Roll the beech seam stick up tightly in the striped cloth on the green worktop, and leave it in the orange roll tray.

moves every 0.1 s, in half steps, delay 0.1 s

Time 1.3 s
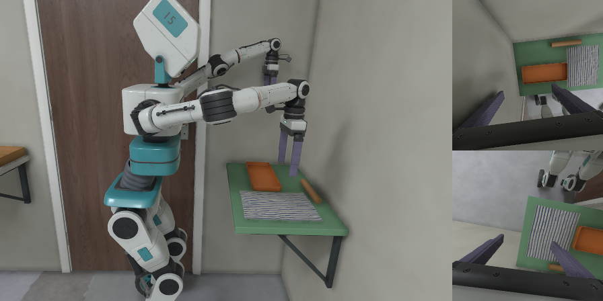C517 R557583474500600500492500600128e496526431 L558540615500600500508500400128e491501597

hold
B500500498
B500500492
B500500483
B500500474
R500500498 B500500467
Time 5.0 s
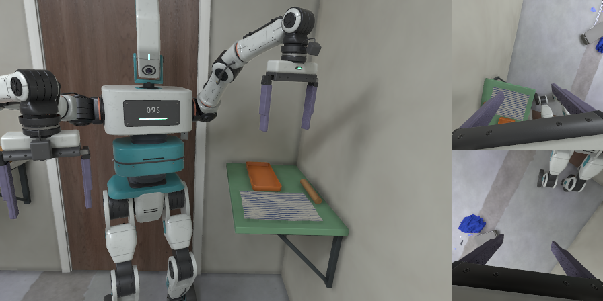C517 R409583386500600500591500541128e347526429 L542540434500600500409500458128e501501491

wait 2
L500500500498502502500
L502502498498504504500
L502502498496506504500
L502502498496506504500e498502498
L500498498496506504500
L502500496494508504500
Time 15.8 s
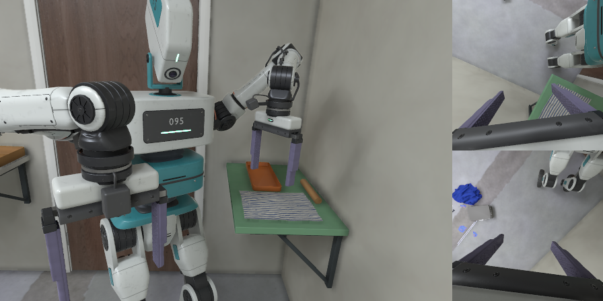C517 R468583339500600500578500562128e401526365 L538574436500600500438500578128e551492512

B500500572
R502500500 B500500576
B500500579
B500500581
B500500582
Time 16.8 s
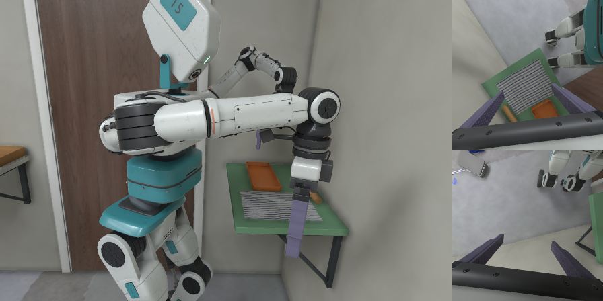C517 R547583380500600500530500596128e479526363 L551574499500600500404500529128e518492569

B500500571
B500500566
B500500560
R500500498 B500500554
B500500547
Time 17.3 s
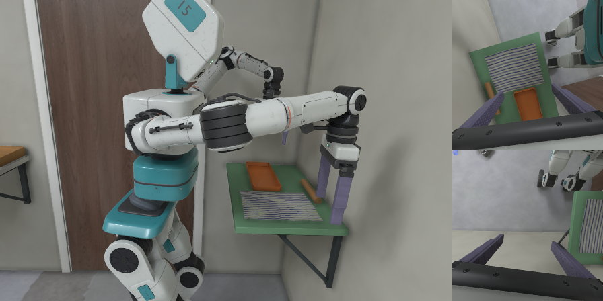C517 R571583410500600500504500600128e508526376 L544574526500600500400500504128e496492585

B500500541
R500500498 B500500533
B500500525
R498500498 L502500498 B500500517
R498500498 B500500510
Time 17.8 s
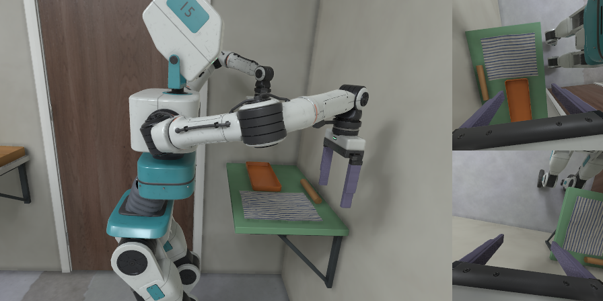C517 R580583427500600500491500600128e520526384 L538574539500600500400500491128e485492591

hold
hold
hold
R494504506500506500495 L510508501500500498497e510512507
R485512513500512502483 L522518503500500496489e521526513
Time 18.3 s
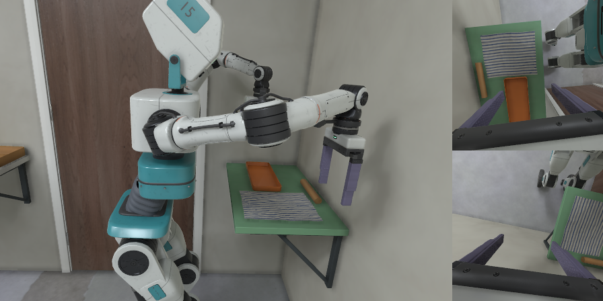C517 R580583428500600500491500600128e520526384 L538574540500600500400500490128e485493591

R473520521502522502500 L538534504500502492500e533538516
R466526530502530502480 L552546505501502490478e541546516
R460530534502534502500 L566558506501502486500e542546508
R458532536502536504487 L579568508501502484484e544550504
R456532536502538504500 L583570508501502484500e544548500
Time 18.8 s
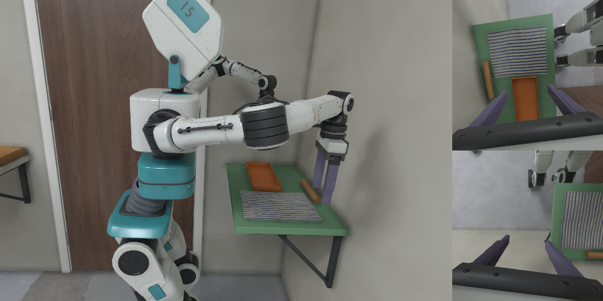C517 R572589436499600501516499599087e519528382 L552586541509600501401509492096e496505594

R456532536502538504486 L585570508501504482488e540540492
R458532536504538502500 L585570508501504482500
R458532538504538502487 L585570508501502482489e538554494
R456532538502538504500 L585570508501502482500
R456532536502538504487 L583570510499502482492
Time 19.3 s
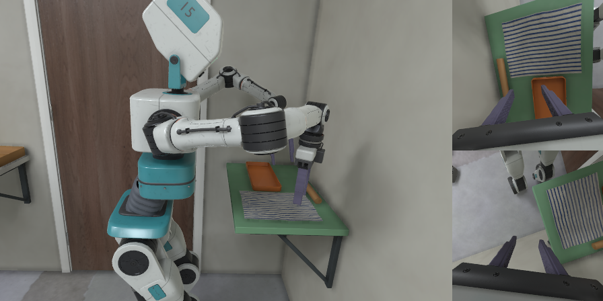C517 R560598446498600504550497587057e519530381 L574606543524597502403524494072e507519591

R460530534504536504500 L573560508501504484500
R464528532504532504496 L560550505501504486497
R471520526502524502500 L544534504499502490500
R481512517502516502500 L528522505500500492500
R490506509502508500500 L514508501
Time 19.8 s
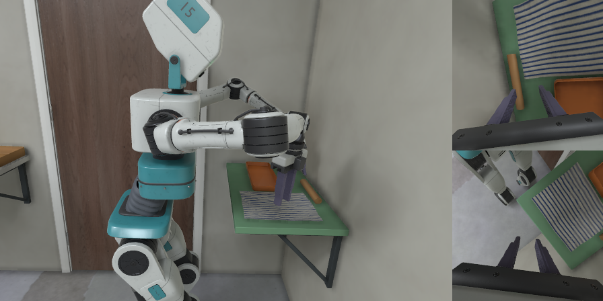C517 R550605454497600507572497569040e520531382 L591619545534594501406534497061e513528588

R496502500500502500500 L504504500
hold
L500500500
hold
hold
R494506506500506500500 L508504500
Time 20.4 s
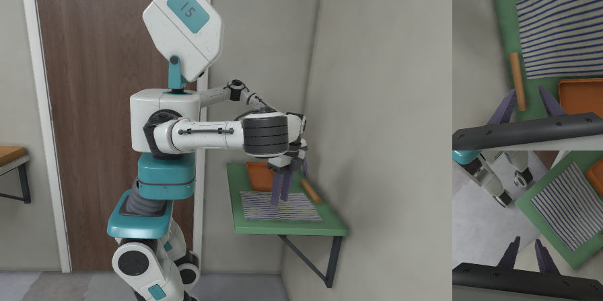C517 R549606455497600507574497567040e520532382 L592620545536593501407536497061e513528588

R487512513500514502500 L518510501500500500494
R475520523502522502500 L530518500
R466526532502530502500e509498512 L540524502500502500491
R460530534502534502500e511498515 L542530502
R460530536502536502500e513502517 L540532502500500500496
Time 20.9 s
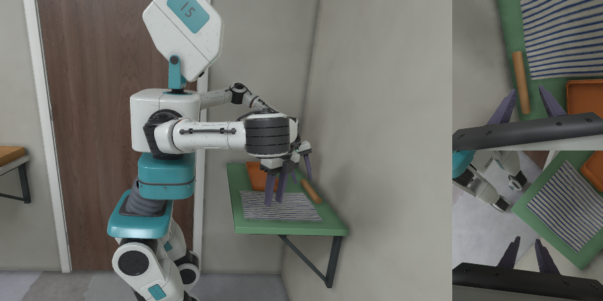C517 R543611460497600509586498552040e522532384 L599625546535593501407535497052e518534583

R456532536504538504500e513506517 L530534500
R458530538504538504500 L522534501500500498496
R460530536502536502500 L514530501
R462528534502534502500 L512524501500500498495
R471520526502526502500 L508516500
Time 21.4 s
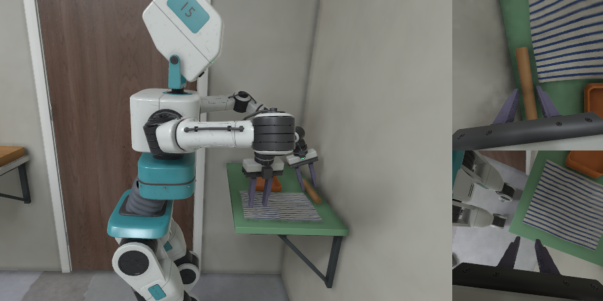C517 R532619470499599511598499520040e527533391 L606633546536593501407536497041e521542578

R481512515502516502500 L504508500
R490506509
hold
R502500500500502500500
L500502500500500500481
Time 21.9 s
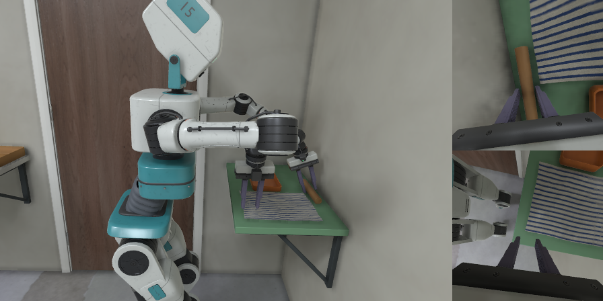C517 R528621473499599513600499509040e528534393 L606635546536593501407536497041e521543578

hold
R500500500
hold
hold
hold
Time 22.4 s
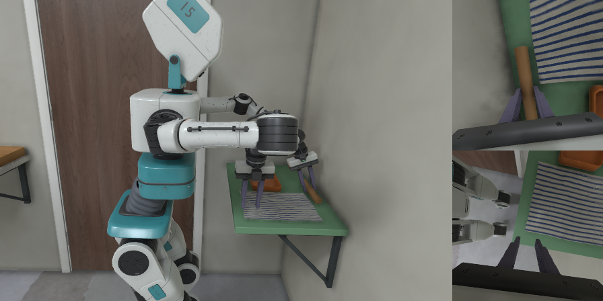C517 R528621473499599513600499509040e528534393 L606635546536593501407536497032e521543578

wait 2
L500494500
L500484500
R498502502 L498466500
R498502502500502500500 L492456496500500502500
R498502502 L479452487500500504500
R498502502500502500500 L465458478500500506500
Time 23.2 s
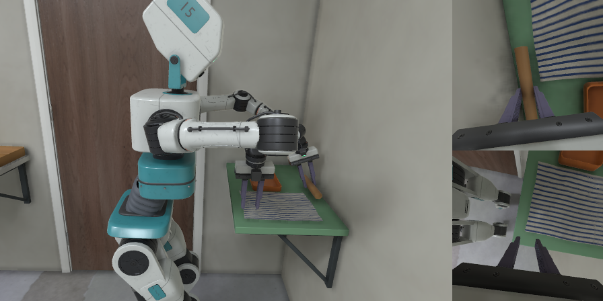C517 R528622474499599513600500508040e528534393 L604627545535594501406535497032e520538580

R496502502 L444472467501500510500e492464504
R496502502500502500500 L428484456499500514500e494466500
L415494448499500516500e496470496
R498502500500502500500 L409500445499500518500
R498502502 L405502441499500520500
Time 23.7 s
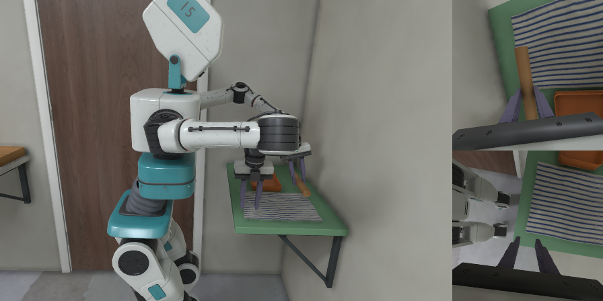C517 R527622474500599513600500506040e529534393 L584623533523597501403523497032e518529580

R498502502500502500500 L407502441499500520500
R498500502 L407502443499500518500e503486484
R496502502500502500500 L407502445499500518500e503484482
L413506449499502516500e507492478
R498502502500502500500 L425512454499502516500
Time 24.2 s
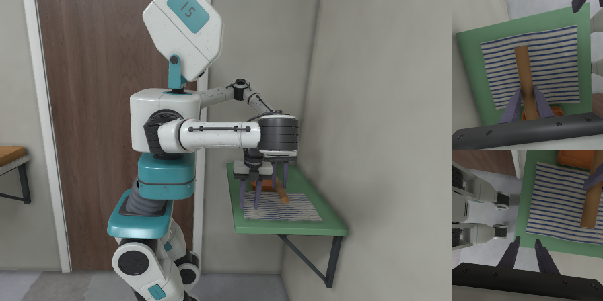C517 R527623475500599513600500504040e529535394 L559624517507600500400507497032e519526576

R498502502 L444518465499500512500
R498502502502502500500 L461520476500500508500
L479518487
R498500500500502500500 L492514494500500502500
L498508500
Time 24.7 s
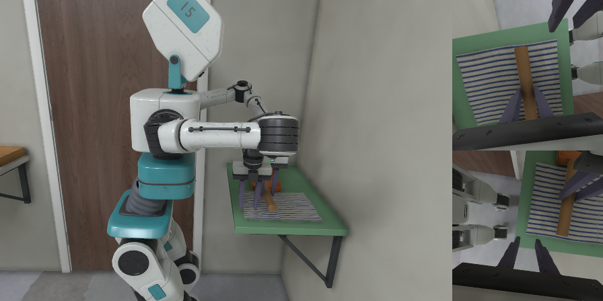C517 R526623475500599513600500502040e529535394 L550628511500600501400500498032e521528572

hold
hold
hold
L502506500
L502514500
L500522500
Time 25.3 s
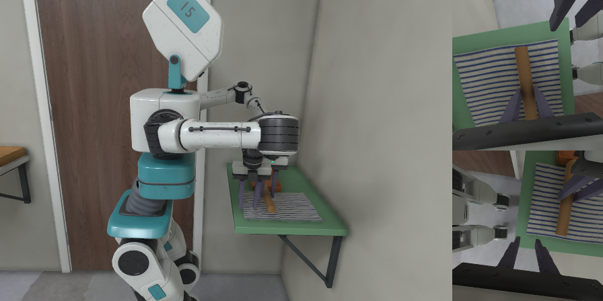C517 R526623475500599513600500502040e529535394 L550630512500600500400500498032e521530572

R502498500 L500524500
L500518500
L500510500500500500516
L500506500
hold
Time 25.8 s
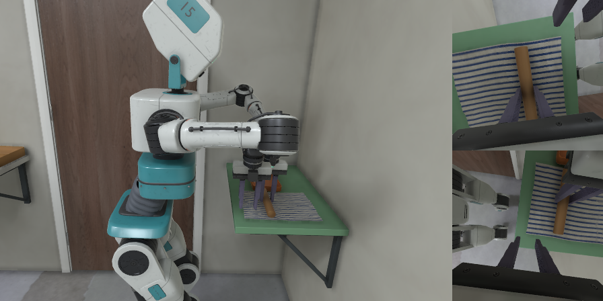C517 R526623475500599513600500502040e529535394 L550634511500600500400500497032e522532572

hold
L498500500500500500500
hold
hold
hold
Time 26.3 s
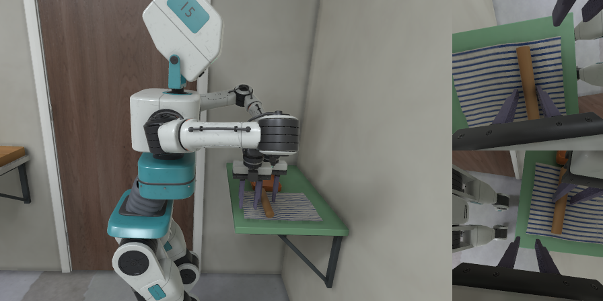C517 R526623475500599513600500502040e529535394 L550634512500600500400500497048e522532572

hold
R498502504 L500492500e498488498
R499506510 L500482500
R499510518 L494472504
R501514524 L486468509500500500496
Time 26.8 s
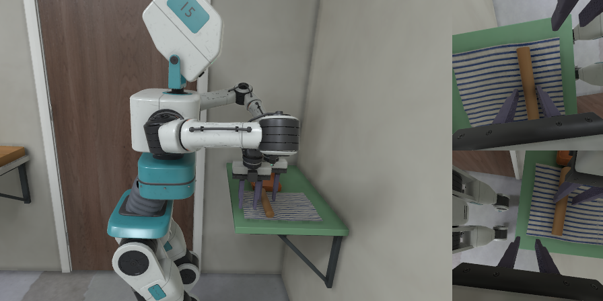C517 R526624477500599513600500502040e531536397 L549631512500600500400500498048e521529573

R499518528 L473470519
R498520532 L461478528500500500493
R500520534 L448492537
R500520532 L440504541e476484539
R499520528 L440512539
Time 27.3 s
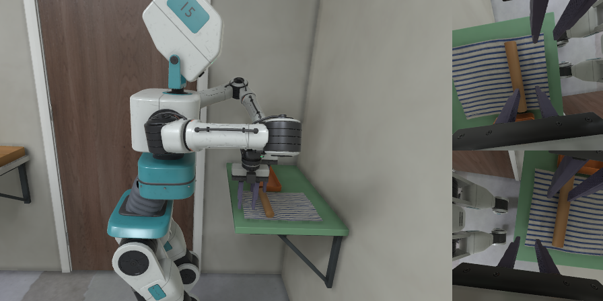C517 R526629486500599513600500502040e535539406 L538627520501600500400501497041e515524583

R499516526 L446518535
R499512520 L453522529
R501506512 L463522522
R500504504 L473518513
L482512509
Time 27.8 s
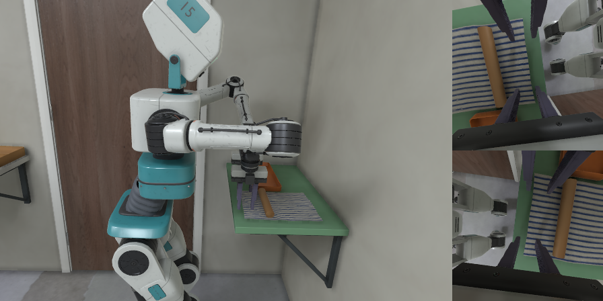C517 R526632490500599513600500502040e536541411 L526632527500600500400500497041e511525589

R500500500
hold
hold
R500506500 L500508498500500500497
R500516498 L500520498
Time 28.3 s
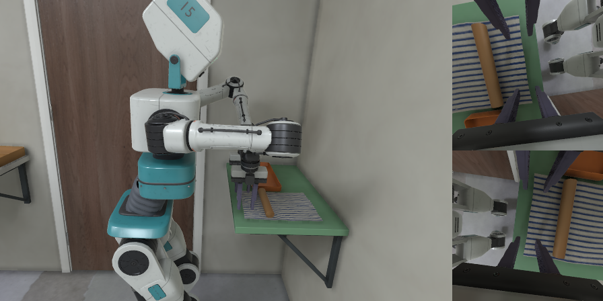C517 R526633490500599513600500502040e536541411 L525633527500600500400500497041e512526590

R500518496 L500526498
R500512498 L500518498
L500506500
R500504500 L500504500
L500506500
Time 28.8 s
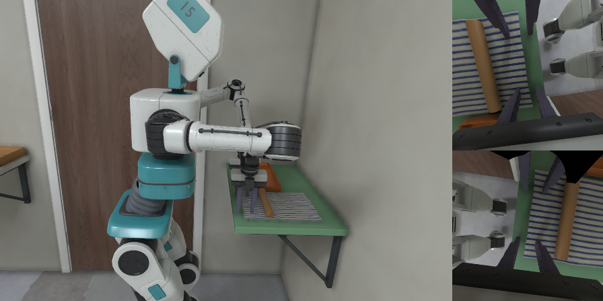C517 R526636490500599513600500502040e536543411 L525637527500600500400500497038e513528589

R500504498 L500506500
hold
hold
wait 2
R500502502
R500506502
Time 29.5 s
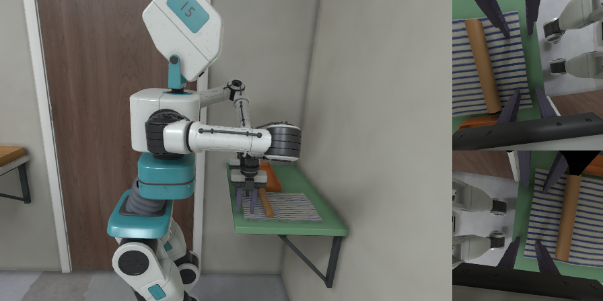C517 R526636490500599513600500502040e536544411 L525638527501600500400501497038e513528589

R500506502
R500504500
hold
hold
R500504500
L500506500
R500506500
L500504500
R500506500500500502500
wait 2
R498506500500500502489 L498504500500500502491
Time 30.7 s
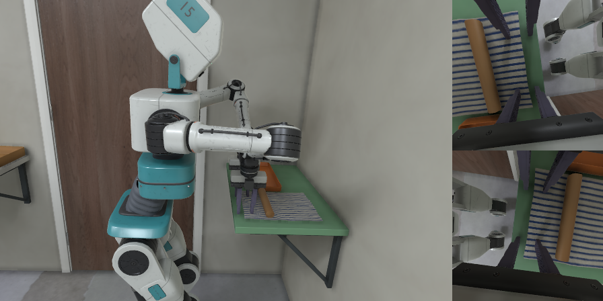C517 R526637490500599513600499502040e536544411 L525638527501600500400501497038e513528588

R496506500 L496504500
R494506500500500502479 L494504500500500502481
R492506500 L492504500
R492506498500500502478 L492504500500500502490
R490506499 L492504500
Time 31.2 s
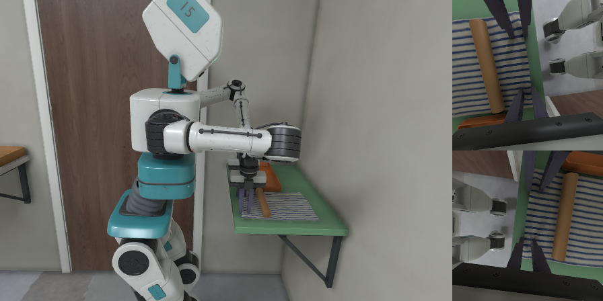C517 R525637490501599513600499502010e536544412 L524637527500600500400500497009e513528588

R490506499500500502495 L492506502500500500495
R492508498500498502495 L492506502500500500495
R494508498 L492506502
hold
R496506498
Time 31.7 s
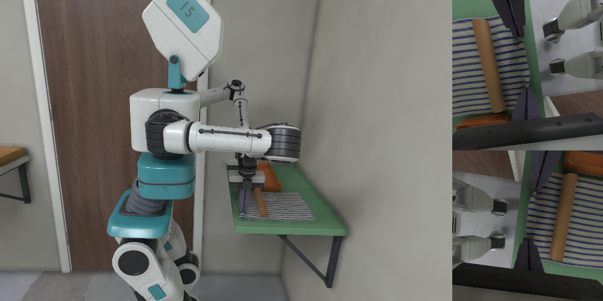C517 R524637490500599514600499503002e536544411 L523638527501600500400501497002e513528589

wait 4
R500496500 L500496502
R504484500498502502500 L502484502500500504500
R514466499 L512464501
R522452501 L522450501
R532450500 L532448502
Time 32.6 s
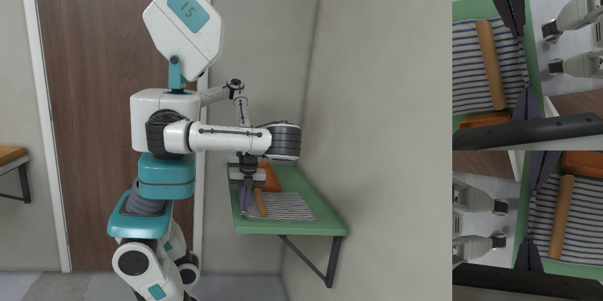C517 R526632490499599513600500502002e536541410 L525632527499600500400499497002e511525590

R542454502 L540454502
R552462501 L550464501
R556474501500500500507 L556474501500500502507e503492490
R558488499 L558488501
R556500501500500500521 L556500503500500500521
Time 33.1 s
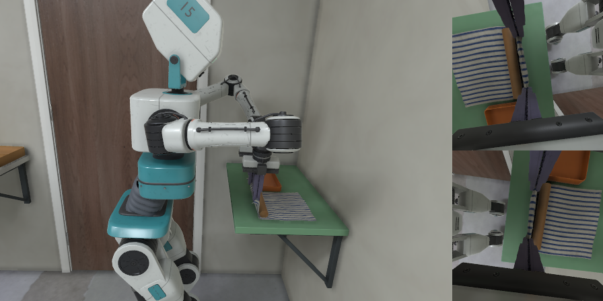C517 R539622490499599513600500502002e535537409 L538622527499600500400499497002e511523589

R546510502 L546512502
R534516502 L536518500
R528520501 L528520501
R526522501 L526520501
R526524501 L528522501
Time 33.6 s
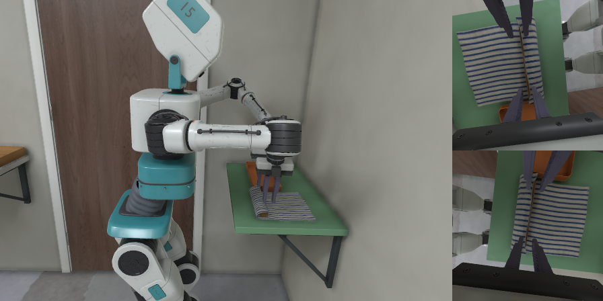C517 R549625490499599513600501502023e536541410 L548626528498600500400498497023e514527586

R526526501 L526526501
R522528501e503508510 L522528501e511512485
R516526499 L514526499
R510514499 L510516499
R510502501500500500503 L512502501500500498503
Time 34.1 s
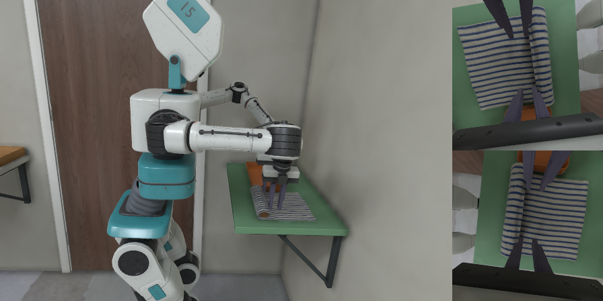C517 R555632490499599513600501502023e537544412 L554632528498600500400498497023e517531583

R524486501 L524486501
R542476500500500500508 L542476500500500500508
R568478502 L566480500
R588490501500500500506 L588490501500500500506
R598500503 L600500503e527528444
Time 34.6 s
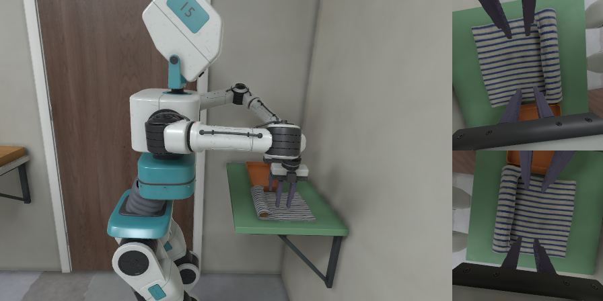C517 R567628491499599513600501502037e537544417 L566628528499600500400499497037e520534578

R600506501 L600506503e530538432
R590514501 L590514503e524544433
R576520502 L576522502e518548433
R554518501 L554520501
R534514502 L532514500502500498503
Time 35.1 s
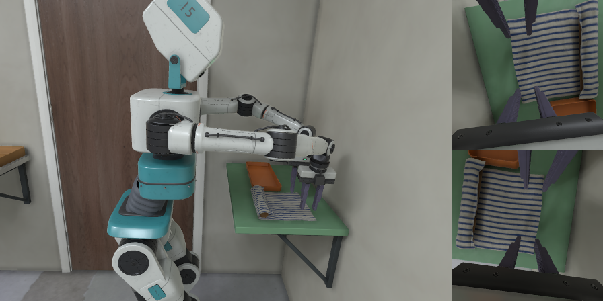C517 R591631491498599513600502502037e538551433 L590632529498600499400498498037e526546560

R514508501 L516508501
hold
R502500500
R502500500
hold
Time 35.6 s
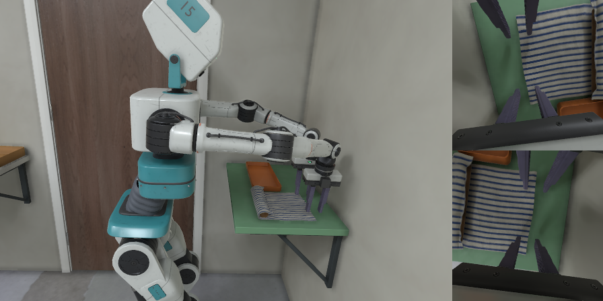C517 R594632491499599513600501502037e538552435 L593633529499600500400499498040e526548557

hold
R498506500 L500506500
R494516502500502498500 L498516498498502498500
R494520502 L496522498
R496514500 L498522500500502498500
R498510500 L500520500
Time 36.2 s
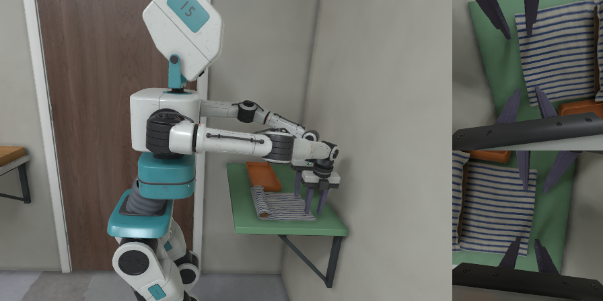C517 R593635492500599513600500501037e538553434 L592636529500600499400500499040e526549558

R500510500 L500516502
hold
R502504502 L498510500
hold
hold
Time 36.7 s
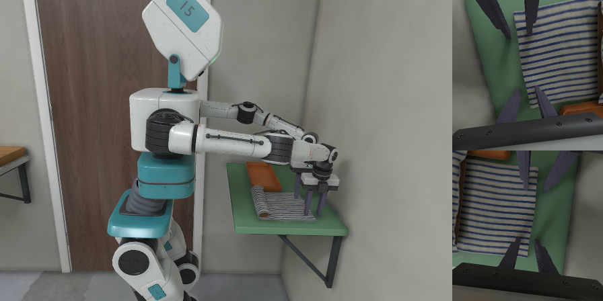C517 R593637492500599513600500501037e538554434 L592637529500600500400500499040e526550558

hold
R500502500
R500504500 L500508502
hold
R500506500
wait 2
R498506500500500500492 L496506500500500500489
R496506500 L494506500
R492506500500500500482 L492506500500500500479
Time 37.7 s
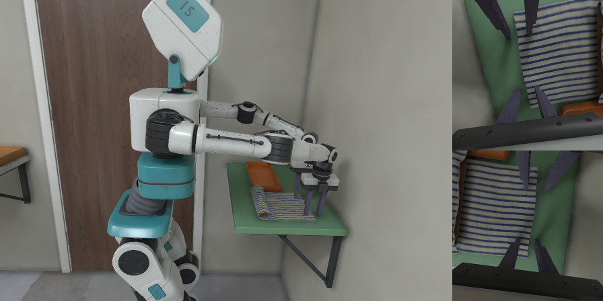C517 R592637492500599513600500501037e538554434 L592637529500600500400500499040e526550559

R492506498 L490506501
R492506498500500500490 L490506501500500500474
R492506498 L492506500
R492506498500500500495 L492508502500500500495
R490506499 L490508501500500500495
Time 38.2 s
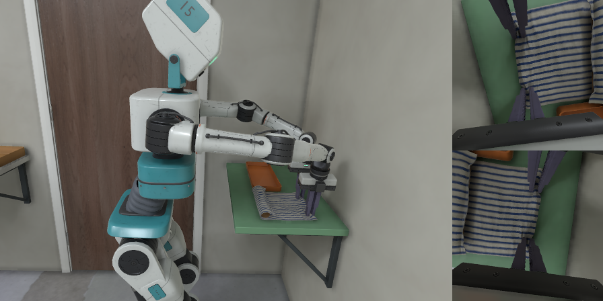C517 R590637492500599513600500501002e538553431 L590637529500600499400500499002e526548562

R492508500 L490510501
hold
hold
hold
R494498498 L494502502
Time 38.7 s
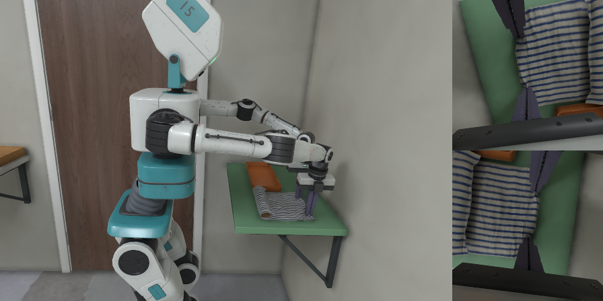C517 R589637492501599513600499501002e538553430 L589637528501600499400501499002e525547564

R490488499 L490490503
R486466499 L484468501
R478448499 L478448499502500502500
R468436498 L466436502
R456432498500500502500 L456432500
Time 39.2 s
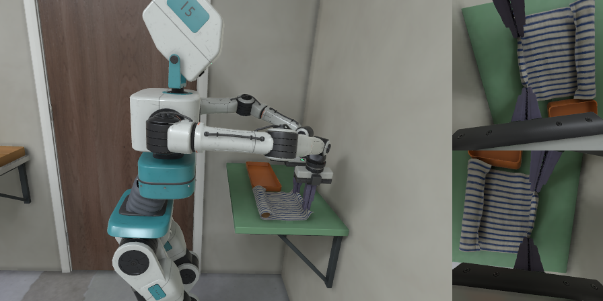C517 R584627492500599513600499501002e538546424 L583628529500600500400500499002e524540570

R442432499 L444430501e476440545
R430434498498500502500 L432434500e470438546
R422442498 L420440498e466446548
R416450498 L414450501e464454546
R410460499 L408460501e464460544
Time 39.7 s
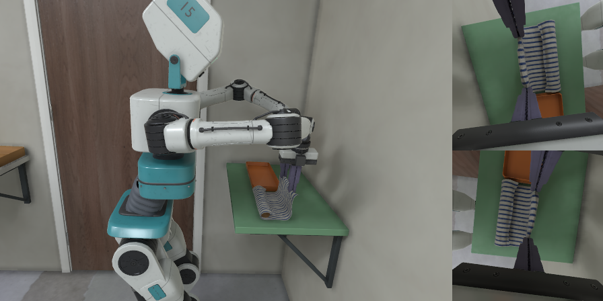C517 R564610491500599513600500501002e536535414 L564611528501600500400501499002e515525583

R404468499 L404468499e464468542
R402478499 L402476499e466472536
R402488499 L402486499e468480534
R406498501 L404498499e472484530
R410508499 L408508499e477490523
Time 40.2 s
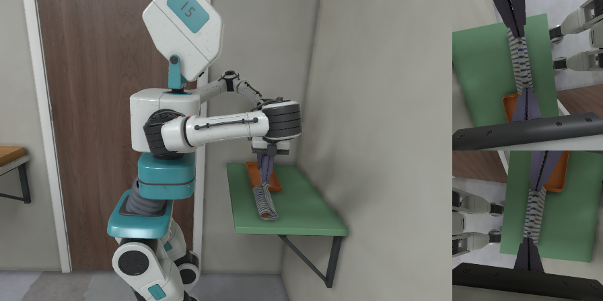C517 R538605491500599513600500501002e533528408 L538605528501600500400501499002e506517593

R418518498 L414520499e483496517
R426530500 L424530500e491502513
R436540499 L436540499e500508506
R450544501 L450546499
R464546500 L464546500
